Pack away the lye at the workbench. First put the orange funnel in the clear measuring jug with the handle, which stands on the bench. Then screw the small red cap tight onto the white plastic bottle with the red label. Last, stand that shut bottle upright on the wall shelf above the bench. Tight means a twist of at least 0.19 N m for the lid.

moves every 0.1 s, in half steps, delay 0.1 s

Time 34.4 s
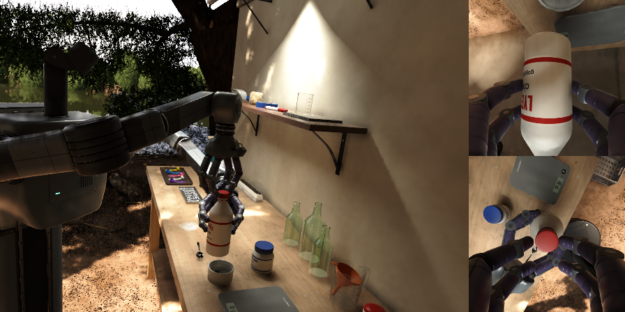C512 R499581494500600498428499431036t522472676i522527676m478527676r478472676e438535408 L503609490501540408600500501065t522542676i522457676m478459676r478541675e425556620

Rt500504501m500495500r500504501
Rt500499500m500495499r500504500
Rm500495500r500505500
Rm500495500r500506500
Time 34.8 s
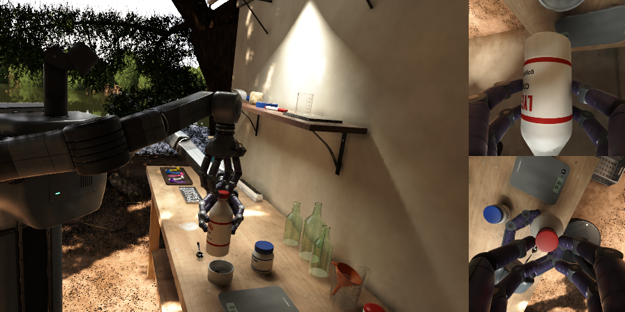C512 R499581494500600498428499431034t522474676i522527676m478520676r478477676e438535408 L503609490501540408600500501065t522542676i522457676m478459676r478541675e425556620

Rm500496500r500505500
Rm500495500r500505500
Rm500495500r500505500
Rm500495500r500505500
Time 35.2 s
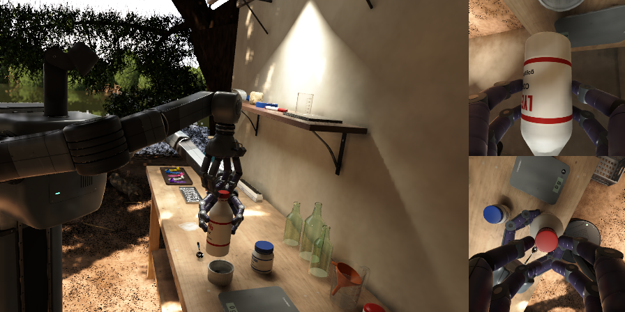C512 R499581494500600498428499431035t522473676i522527676m478515676r478483676e438535408 L503609490501540408600501501065t522542676i522457676m478459676r478541675e425556620

Rm500495500r500505500
Rm500495500r500505500
Rm500495500r500505500
Rm500496500r500506500
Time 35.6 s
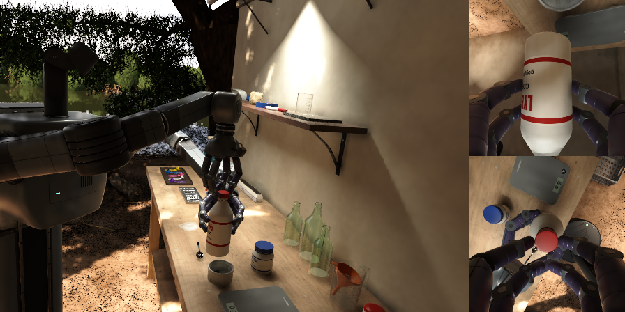C512 R499581494500600498428499431035t522473676i522527676m478509676r478489676e438535408 L503609490501540408600501501065t522542676i522457676m478459676r478541675e425556620

Rt500505499i500491498m500493497r500507497
Rt500516495i500476491m500479489r500521489
Rt500525490i500463483m500467479r500533479 Li501543485m501542485r501459488
Rt500527488i500461480m500464476r500536476
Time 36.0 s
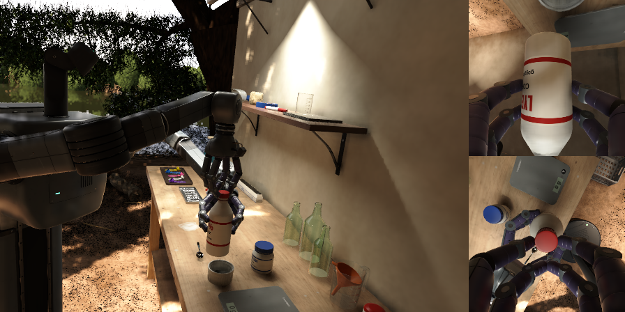C512 R499581494500600498428499431029t522475675i522524676m478507675r478493675e438535408 L503609490501540408600501501065t522542676i522457676m478459676r478541675e425556620

Rt500527488i500460480m500463476
Rr500536477
hold
Rm500464477
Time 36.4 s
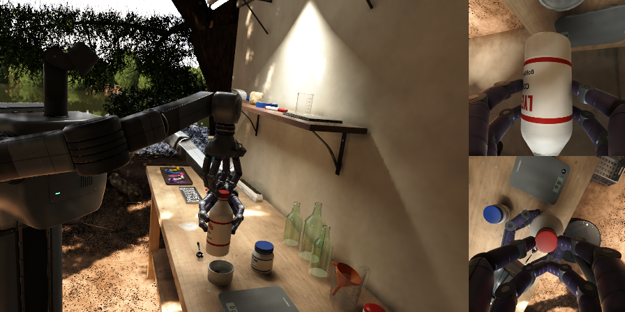C512 R499581494500600498428499431028t522476675i522523675m478506675r478493675e438535408 L503609490501540408600501501065t522542676i522458676m478459676r478542675e425556620

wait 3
R499500499
R499502499
hold
R497502500
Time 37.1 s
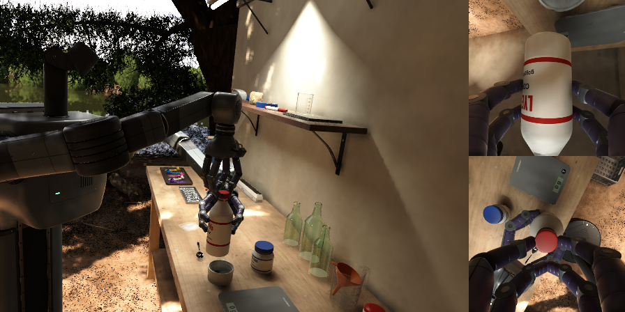C512 R499581494500600498428499431028t522476675i522523675m478506675r478493675e438535407 L503609490501540408600501501065t522542676i522458676m478459676r478542675e425556620

hold
R501502501500512500500
R504502504500534500500
R507502507500558500500
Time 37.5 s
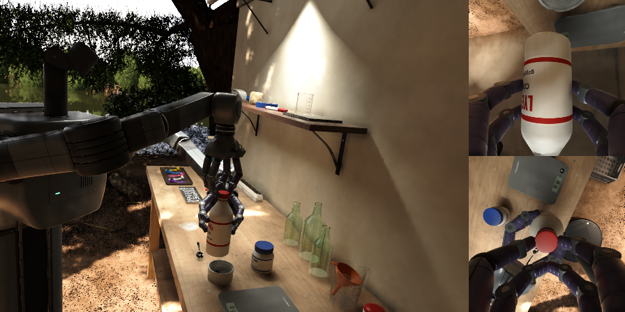C512 R499582494500600498420499440028t522476675i522523675m478506675r478493675e438535408 L503609490501540408600501501065t522542676i522458676m478459675r478542675e426556620

R512502505500578500500e498486511
R514502505499590499500e495478514 Li501542486m501542486r501459488
R516500503500594497500e496482513
R516500501500594497500e498486511
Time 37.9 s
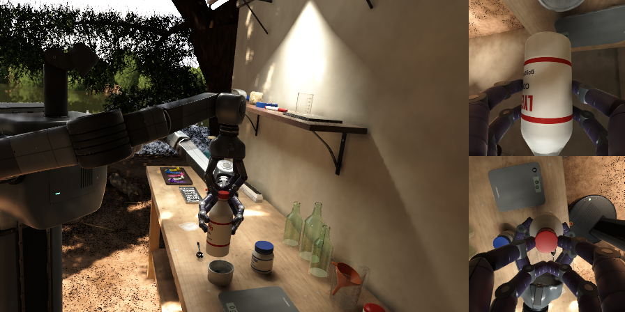C512 R502582495499600498400499491028t522476675i522523675m478506675r478493675e437532411 L503609490501540408600500501065t522542676i522458676m478459676r478542675e426556620

R515500495501594499500e498484509 Li501542486m501542486r501459488
R515500492501594499500 Li501542486m501542486r501459488
R512500489501594499500 Li501542486m501542486r501459488
R511500488499594499500e494484503 Li501542486m501542486r501459488
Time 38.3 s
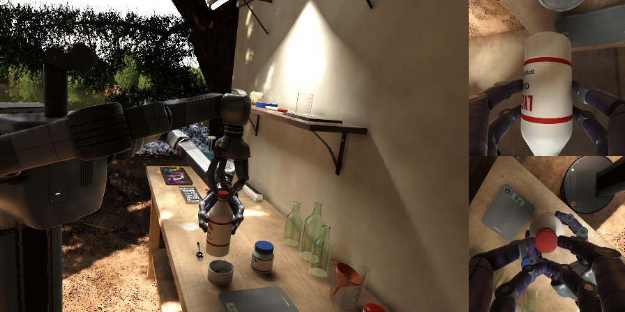C512 R506582494500600499419500558028t522476675i522523675m478506675r478493675e437529413 L503609490501540408600500501065t522542676i522458676m478459676r478541675e425556620

R508500485499594499500e492480500 L500496500500500500500i501543486m501542486r501459488
R505500486500594497500e491482495 Li501543486m501542486r501459488
R503502484501594499500e491482492 Li501543486m501542486r501459488
R500500482500594500500e490480491 Li501543486m501542486r501459488
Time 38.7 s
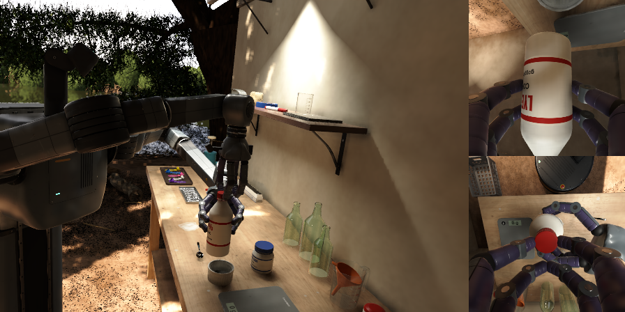C512 R508582491500600498486502599028t522476675i522523675m478506675r478493675e435525412 L503609490501540408600500501065t522542676i522458676m478459676r478541675e425556620

R496500480500594500500e488478489 Li501543486m501542486r501459488
R493500483500594497500e487478488 Li501543486m501542486r501459488
R491500483500594497500e484474488 Li501543486m501542486r501459488
R488498486500594497500e484474491 Li501543486m501542486r501459488
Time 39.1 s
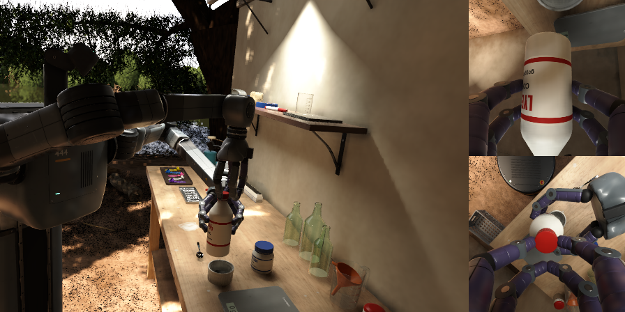C512 R507582487500600498554502584028t522476675i522523675m478506675r478493675e432519410 L503609490501539408600500501065t522542676i522458676m478459676r478541675e425556620

R485500487500592500500e484474491 Li501543486m501542486r501459488
R482500490500592500500e483472495 Li501543486m501542486r501459488
R483500492499594499500e480468498 Li501543486m501542486r501459488
R481500497500594497500e480468501 Li501543486m501542486r501459488
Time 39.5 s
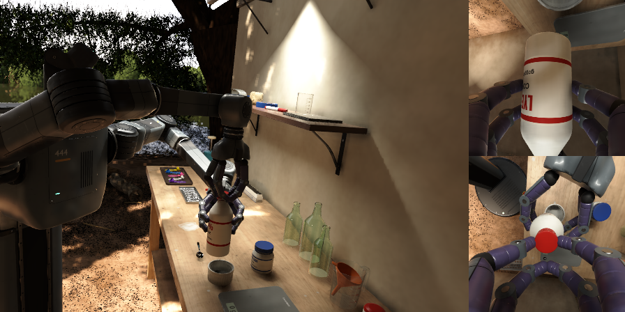C512 R504582484500600498596501529028t522476675i522523675m478506675r478493675e428513409 L503609490501539408600500501065t522542676i522458676m478459675r478541675e425556620

R479500500501594499500e479466503 Li501543486m501542486r501459488
R480500501500590500500e481468510 Li501542486m501542486r501459488
R483500504500580500500e484472512 Li501543486m501542486r501459488
R488500505500568500500e485476514 Li501543486m501542486r501459488
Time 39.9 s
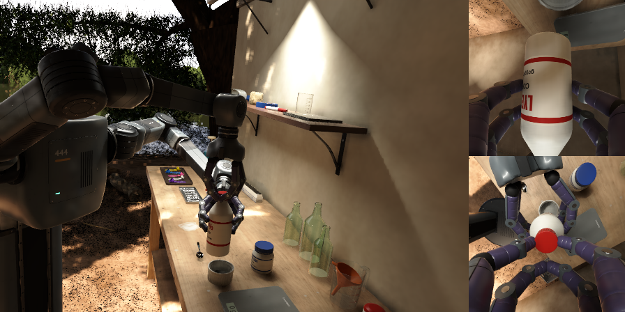C512 R501582485500600499593500463028t522476675i522523675m478506675r478493675e423506410 L503609490501539408600500501065t522542676i522458676m478459675r478541675e425556620

R489500506500556500500 Li501543486m501542486r501459488
R490500505499548499500 Li501543486m501542486r501459488
R492500506500546500500 Li501542486m501542486r501459488
R492500506500546500500 Li501542486m501542486r501459488
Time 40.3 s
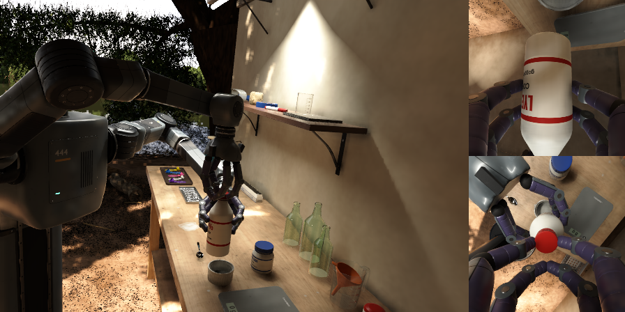C512 R499582486500600498572499430028t521476675i522523675m478506675r478493675e421502413 L503609490500539408600500500065t522542676i522458676m478459675r478541675e426556620

R492500506500546500500e488482519 Li501542486m501542486r501459488
R493500507500544500500e487482521 Li501542486m501542486r501459488
R495500509500544500500e490486518 Li501543486m501542486r501459488
R495500506500536500500e492490515 Li501542486m501542486r501459488
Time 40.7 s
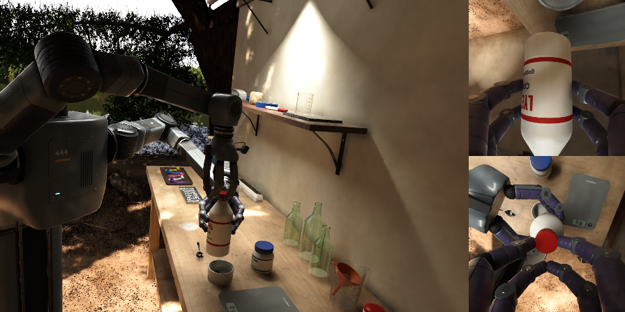C512 R498582487500600498545499411028t520476675i522523675m478506675r478493675e419499417 L503609490499539408600500499065t522543676i522458676m478459675r478542676e426556620

R497500503500520500500i499461481 Li501542486m501541486r501459488
Li501542486m501541487r501459488
Ri499461481 Li501542486m501541486r501458487
Ri498461481 Li501542486m501541486r501458487
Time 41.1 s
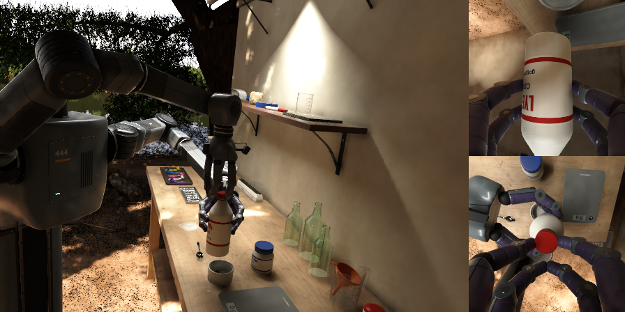C512 R498582488500600498539498408028t520476675i522523675m478506675r478493675e418498418 L502609490498539408600500498065t522543676i522458675m478460675r478542676e426556620

R497498500t502514495i499479492m500480490r500519490 Li501542486m501541486r501458487
Rt500499500i500499500m500499500r500501500 Lt500471491i501542486m501541486r501458487
Rt500499500i500501500m500501500r500499500 Li501542486m501541486r501458487
Rt500497500i500502500m500503500r500498500 Li501542486m501541486r501458487
